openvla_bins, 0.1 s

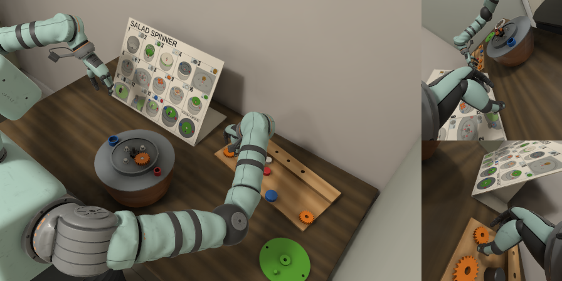R 65 22 1116, -3 68 74, -45 -67 59, 31, tips 12 10 104, 12 69 105, 6 37 62. L -335 -157 1091, -3 68 73, -88 -37 31, 24, tips 13 -14 104, 13 -64 105, 6 -36 62. Base. Camera 878, 3 -68 -74

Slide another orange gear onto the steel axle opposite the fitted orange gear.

128 131 132 128 128 128 97 128 128 128 128 128 128 128 128 128 128 128 128 128 128 128 76 128 128 128 128 128 128 128 128 128 128 128 128
